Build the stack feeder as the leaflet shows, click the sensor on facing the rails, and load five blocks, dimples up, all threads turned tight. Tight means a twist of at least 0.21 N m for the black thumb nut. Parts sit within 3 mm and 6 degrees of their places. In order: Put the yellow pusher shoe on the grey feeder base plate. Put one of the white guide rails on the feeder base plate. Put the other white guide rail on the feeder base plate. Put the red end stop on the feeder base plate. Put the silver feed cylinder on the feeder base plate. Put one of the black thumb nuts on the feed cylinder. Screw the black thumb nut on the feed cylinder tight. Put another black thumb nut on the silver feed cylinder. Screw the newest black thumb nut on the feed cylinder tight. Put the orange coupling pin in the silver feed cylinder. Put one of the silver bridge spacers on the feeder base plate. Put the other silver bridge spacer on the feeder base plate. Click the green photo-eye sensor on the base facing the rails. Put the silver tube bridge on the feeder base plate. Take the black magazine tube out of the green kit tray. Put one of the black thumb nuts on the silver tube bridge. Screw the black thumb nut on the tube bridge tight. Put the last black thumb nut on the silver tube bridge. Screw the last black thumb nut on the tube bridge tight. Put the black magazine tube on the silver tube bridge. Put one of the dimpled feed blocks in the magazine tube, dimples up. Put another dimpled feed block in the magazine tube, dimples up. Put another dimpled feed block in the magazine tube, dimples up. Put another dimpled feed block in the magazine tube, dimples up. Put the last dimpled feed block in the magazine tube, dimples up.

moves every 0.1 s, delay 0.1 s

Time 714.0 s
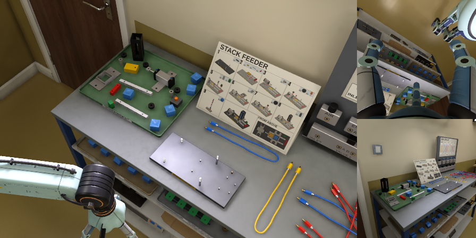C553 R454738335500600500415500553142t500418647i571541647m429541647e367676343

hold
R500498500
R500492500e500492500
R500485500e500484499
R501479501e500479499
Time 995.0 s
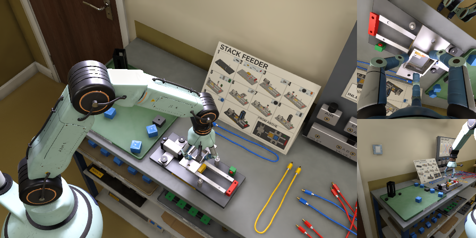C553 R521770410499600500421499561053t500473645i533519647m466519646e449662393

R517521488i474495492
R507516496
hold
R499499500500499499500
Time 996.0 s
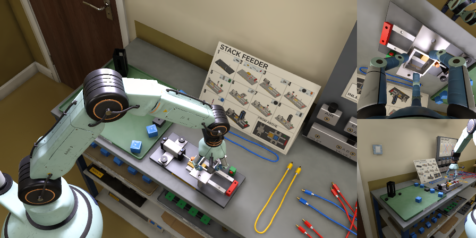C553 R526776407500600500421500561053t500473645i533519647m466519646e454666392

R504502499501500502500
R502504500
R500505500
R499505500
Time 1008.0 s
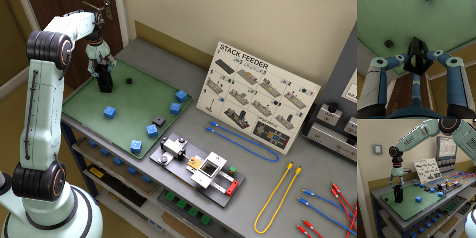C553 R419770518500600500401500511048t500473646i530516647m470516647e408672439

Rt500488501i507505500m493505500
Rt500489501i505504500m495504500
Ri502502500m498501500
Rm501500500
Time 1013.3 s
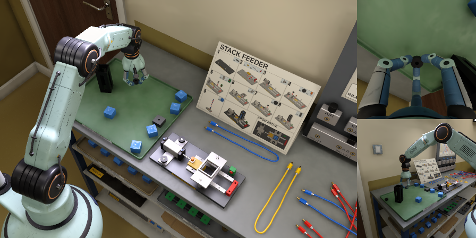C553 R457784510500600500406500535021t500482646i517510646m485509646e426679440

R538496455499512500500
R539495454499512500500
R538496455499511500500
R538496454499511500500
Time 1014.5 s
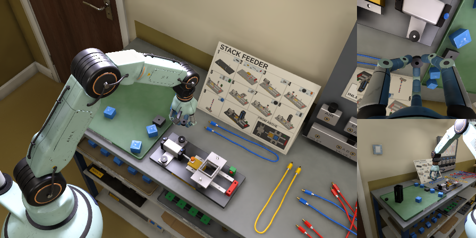C553 R508778450500600500439500579021t500482646i517510646m485509646e447668411

R538495454500511500500
R539496454500512500500
R538496455499512499500
R535497459499511499500
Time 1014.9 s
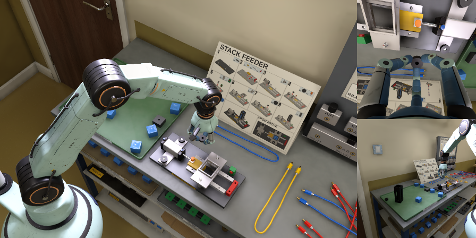C553 R525776429500600500453500588021t500482646i517510646m485509646e455670402

R527501468500508500500
R519506478500505500500
R509506489
R503502497499501499500
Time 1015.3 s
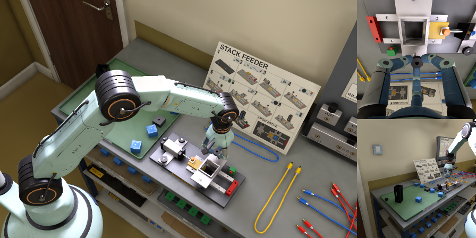C553 R534777419499600500461499592021t500482646i517510646m485509646e460673398

hold
hold
hold
hold
hold
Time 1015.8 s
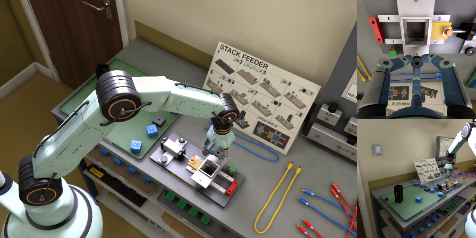C553 R534777419500600499462500592021t500482646i517510646m485509646e460673398

hold
R501502500
R501504500
R501505500
R500505500
R500505500
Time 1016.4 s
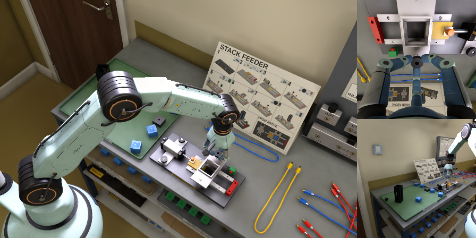C553 R534779419500600499462500592021t500482646i517510646m485509646e461674398

R500505500
R500506500
R500506500
R500506500
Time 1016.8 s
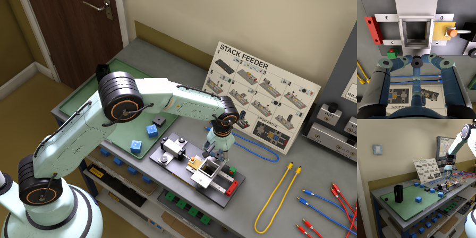C553 R534781419500600499462500592021t500482646i517510646m485509646e461675399

R500506500
R499505500
hold
R500500500
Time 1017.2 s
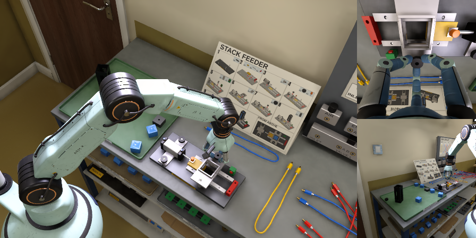C553 R534783419500600500462501592021t500482646i517509646m484509646e462675399

hold
hold
hold
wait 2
R499501500500508500500
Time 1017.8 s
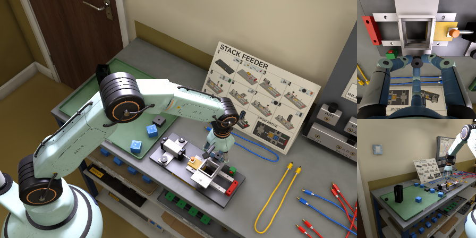C553 R534783419500600499462501592021t500482646i517510646m485509646e462675399

R499501500501528500500
R500502500501545500500
R500502500500552500500i486494493m512494494
R499502500500553500500
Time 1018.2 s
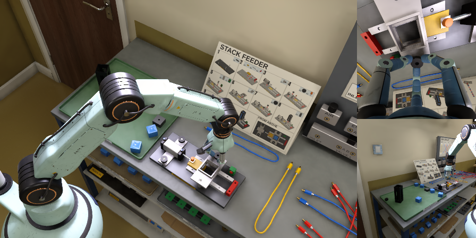C553 R534783419500600500498500600021t500482646i517509646m485509646e462675399

R500502501500552500500
R500502501501552500500
R500502501501553500500
R500502501501553500500
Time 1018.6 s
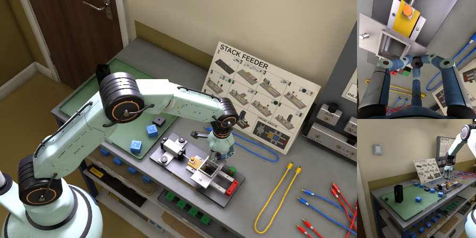C553 R534783419500600500577500564021t500482646i517510646m484509646e462675399

R501503501500552500500
R501502501500552500500
R501502501501552500500
R501502501501552500500
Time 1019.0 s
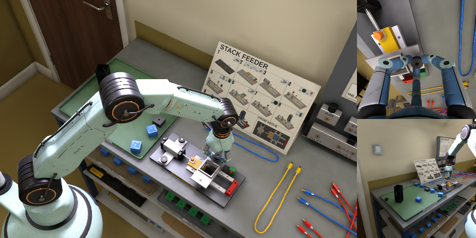C553 R534783419500600499600500500021t500482646i517510646m484509646e462675399

R501502501500552500500
R502503501500553500500
R502503500500553500500i487492494m513495494
R501502500500552499500
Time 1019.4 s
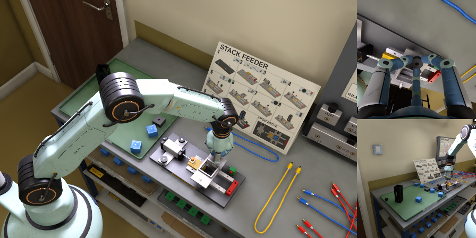C553 R534783419499600500563500422021t500482646i516510646m484509646e462676399

R501502500500552499500
R502502500500553500500
R502502500501552500500
R502502499500553500500
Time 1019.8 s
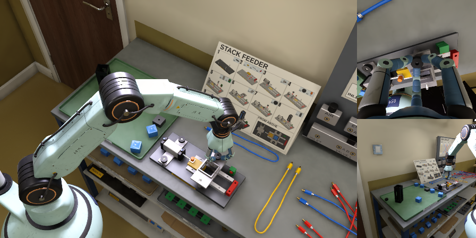C553 R534783419500600500489500401021t500482646i517510646m484509646e462675399

R501503499500553500500
R501502499500552500500
R501502499500546500500
R501502499500527500500
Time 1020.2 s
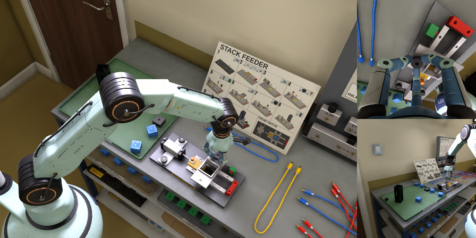C553 R534783419500600500423500437021t500482646i517510646m485509646e462676399

hold
hold
R500500499t501509496i488494494m511495495
R501499499t500504498i494497498m505498498
Rt500499500i501500500m499500500
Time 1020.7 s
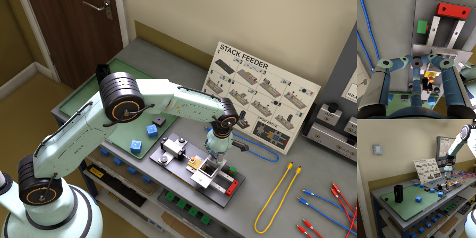C553 R534783419500600500414500449022t500482646i517510646m484510646e462675399

Rt500497500i502501500m498501500
R500500499i502501500
hold
R500499499t500504500i496498500
R500492499i496498500
R499486499500496500500t500499500i496498500
R499489499500476500500t500501499i499499499m501499499
